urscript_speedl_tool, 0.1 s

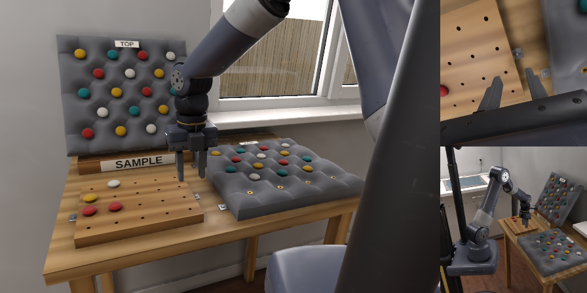R -55 303 574, 0 100 0, 93 0 37, 41. Base. Camera 359, 2 37 93, 100 -5 0

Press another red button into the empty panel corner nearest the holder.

speedl(in_tool([-0.012, -0.233, 0.003, 0.00, 0.00, 0.00]), a=5)
rq_move(160)
set_base([0.000, 0.000, 0.00])
